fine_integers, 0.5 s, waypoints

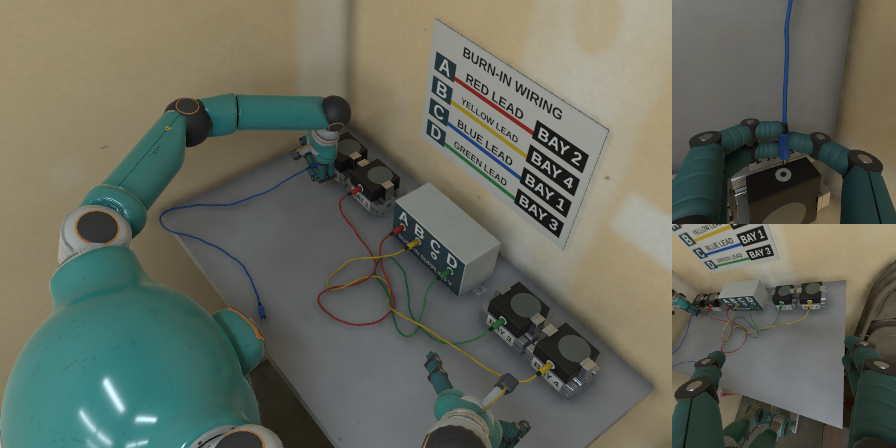R 358 -314 301, 63 38 -68, 25 -93 -28, 126, tips 0 -75 146, 12 74 147, -12 74 147. L 586 419 52, 0 37 -93, 7 93 37, 4, tips 0 12 128, 12 -9 130, -12 -10 130. Base. Camera -62 -570 1148, 40 55 -74, 81 -59 0
35848,-31389,30141,-25789,-1902,-10119,12610,0,-7496,14555,1151,7376,14669,-1152,7376,14669,58610,41926,5226,-1029,-30657,-5926,417,0,1169,12781,1151,-892,12957,-1152,-1024,12975,0,0,0

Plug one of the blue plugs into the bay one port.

35851,-31380,30124,-25790,-1901,-10111,12610,0,-7487,14560,1151,7360,14675,-1151,7360,14675,59051,41885,5032,-776,-30639,-5914,0,0,0,12060,1151,107,12408,-1152,-62,12489,4,-1,0
